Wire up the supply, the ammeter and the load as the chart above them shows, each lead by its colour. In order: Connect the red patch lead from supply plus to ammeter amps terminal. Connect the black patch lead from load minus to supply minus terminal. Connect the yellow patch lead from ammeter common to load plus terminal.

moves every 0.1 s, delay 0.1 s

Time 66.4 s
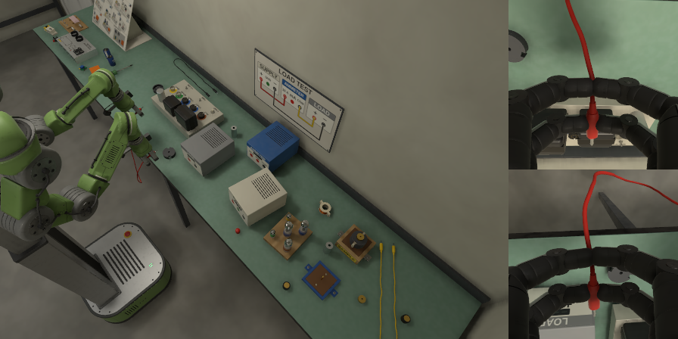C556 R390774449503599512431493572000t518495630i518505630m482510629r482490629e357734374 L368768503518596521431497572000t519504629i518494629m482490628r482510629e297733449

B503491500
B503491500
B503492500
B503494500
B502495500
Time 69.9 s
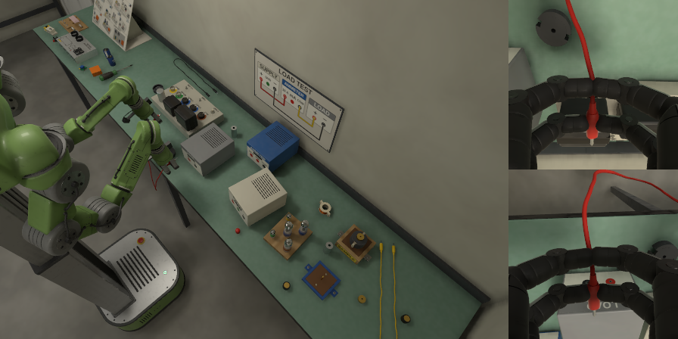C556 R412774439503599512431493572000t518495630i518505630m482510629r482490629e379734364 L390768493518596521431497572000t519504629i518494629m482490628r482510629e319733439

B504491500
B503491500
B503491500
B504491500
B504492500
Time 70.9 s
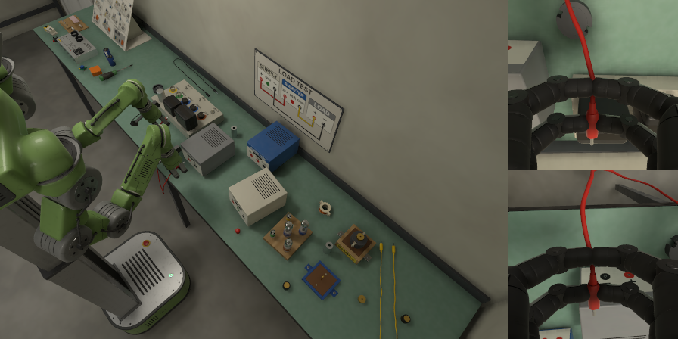C556 R421774435503599512431493572000t519494630i518505630m482510629r482490629e387734360 L399768489518596521431497572000t519504629i518494629m482490628r482510629e327733435

hold
B500499500
B501497500
B502496500
B502495500
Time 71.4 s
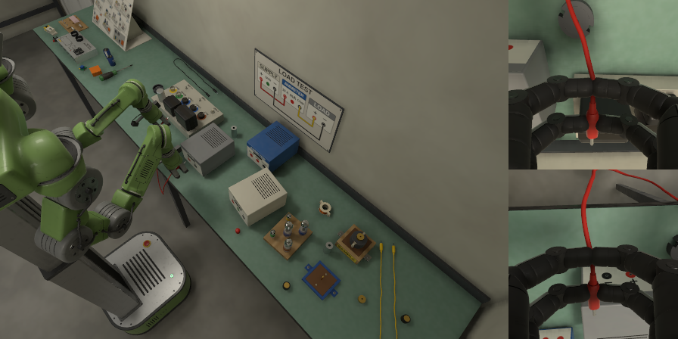C556 R422774434503599512431493572000t519494630i518505630m482510629r482490629e388734360 L399768489518596521431497572000t519504629i518494629m482490628r482510629e328733434

B503493500
B503492500
B504491500
B504491500
B504491500
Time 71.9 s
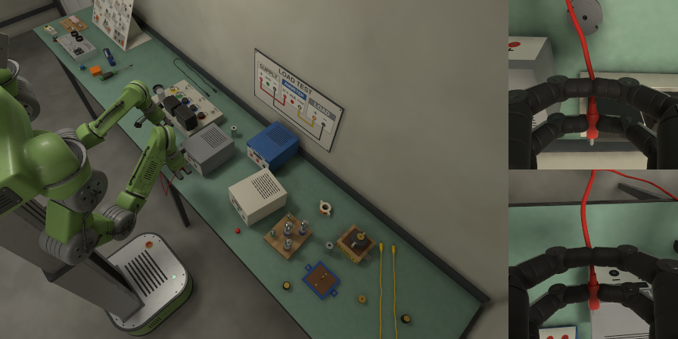C556 R426774433503599512431493572000t519494630i518505630m482510629r482490629e392734358 L403768487518596521431497572000t519504629i518494629m482490628r482510629e332733433

B503491500
B504490500
B504491500
B503492500
B502493500
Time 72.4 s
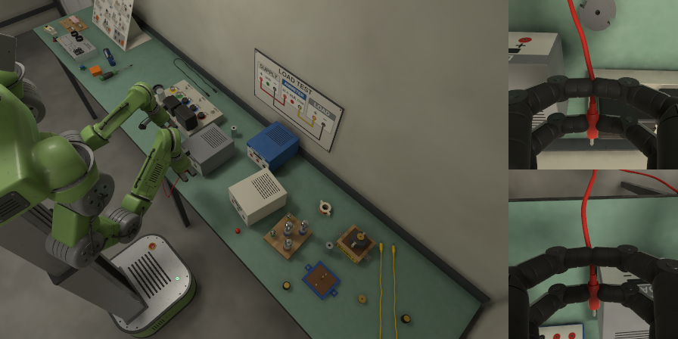C556 R431774430503599512431493572000t519494630i518505630m482510629r482490629e397734356 L408768485518596521431497572000t519504629i518494629m482490628r482510629e337733431

B502494500
B502496500
B502497500
hold
hold
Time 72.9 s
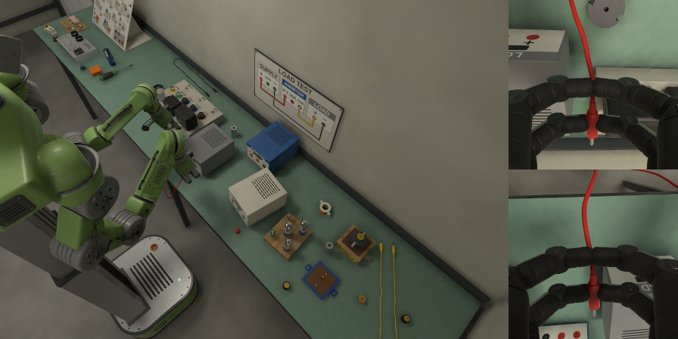C556 R433774429503599512431493572000t519494630i518505630m482510629r482490629e400734355 L411768484518596522431497572000t519504629i518494629m482490628r482510629e340733429

B500499500
B501497500
B502495500
B503494500
B503493500
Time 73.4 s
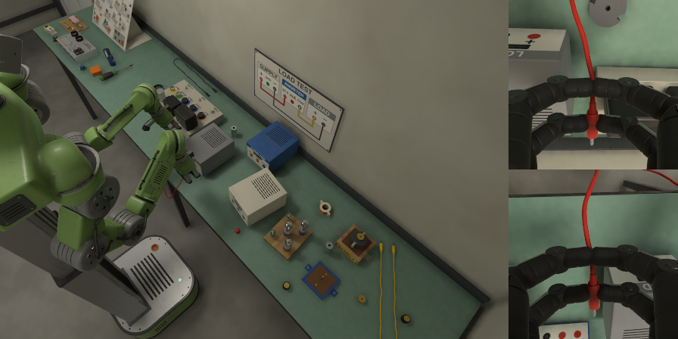C556 R434774429503599512431493572000t519494630i518505630m482510629r482490629e401734354 L412768483518596521431497572000t519504629i518494629m482490628r482510629e341733429

B503492500
B503491500
B504491500
B504491500
B504491500
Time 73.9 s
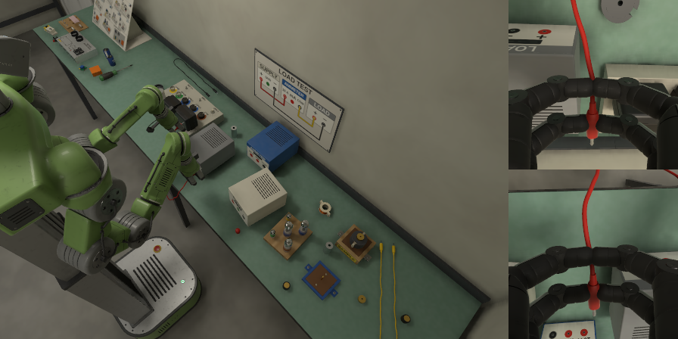C556 R439774427503599512431493572000t519494630i518505630m482510629r482490629e406734352 L417768481518596521431497572000t519504629i518494629m482490628r482510629e345733427

B504491500
B504491500
B503492500
B502493500
B502494500
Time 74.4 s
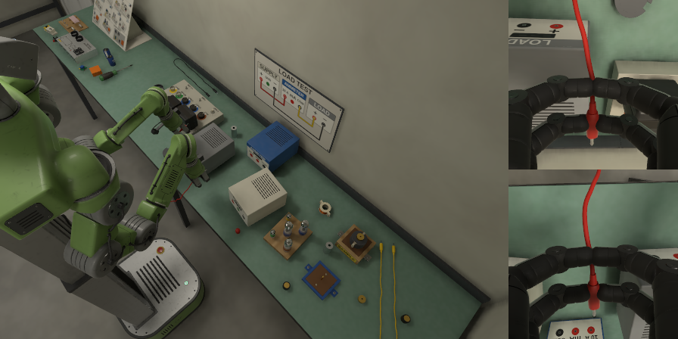C556 R444774425503599512431493572000t519494630i518505630m482510629r482490629e410734350 L422768479518596521431497572000t519504629i518494629m482490628r482510629e350733425

B502495500
hold
B501499500
hold
B501498500
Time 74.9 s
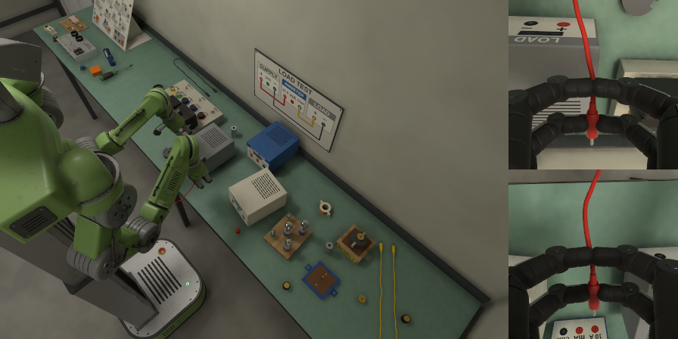C556 R446774423503599512431493572000t519494630i518505630m482510629r482490629e412734349 L424768478518596522431497572000t519504629i518494629m482490628r482510629e352733424

B501497500
B502495500
B502494500
B503493500
B503492500
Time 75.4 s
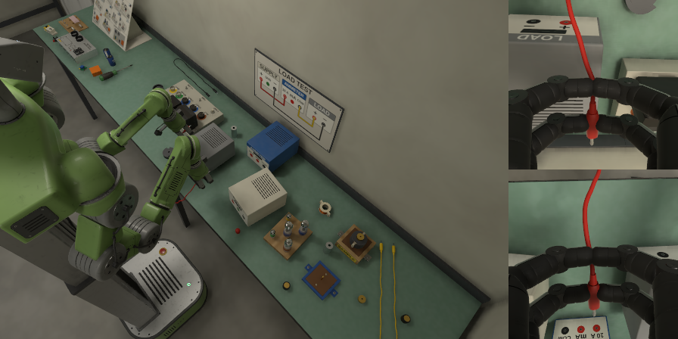C556 R447774423503599512431493572000t519494630i518505630m482510629r482490629e414734348 L425768477518596521431497572000t519504629i518494629m482490628r482510629e354733423

B504491500
B504491500
B504491500
B504490500
B504490500
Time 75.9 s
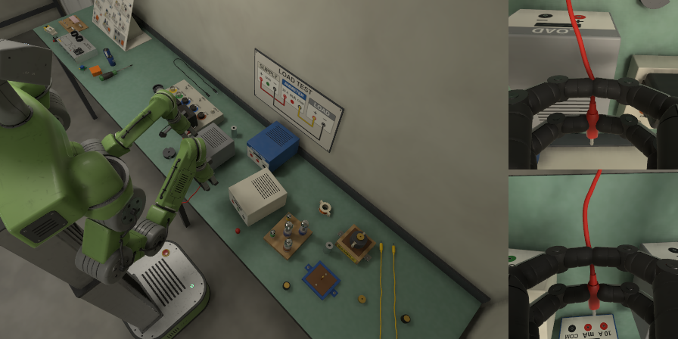C556 R452774421503599512431493572000t519494630i518505630m482510629r482490629e419734346 L430768475518596521431497572000t519504629i518494629m482490628r482510629e359733421

B503491500
B503493500
B503494500
B502495500
B501496500
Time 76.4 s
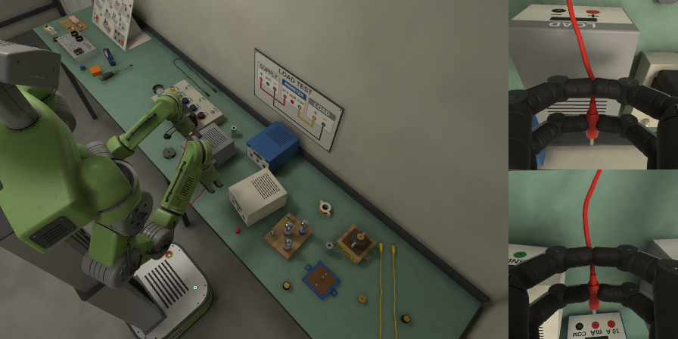C556 R457774418503599512431493572000t519494630i518505630m482510629r482490629e423734344 L435768473518596522431497572000t519504629i518494629m482490628r482510629e363733419

B501497500
hold
B501499500
B501498500
B501496500
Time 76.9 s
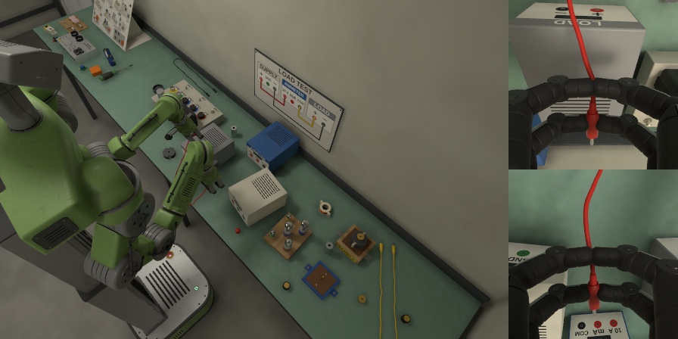C556 R458774418503599512431493572000t519494630i518505630m482510629r482490629e425734344 L436768472518596522431497572000t519504629i518494629m482490628r482510629e364733418

B502495500
B503494500
B503493500
B503492500
B504491500
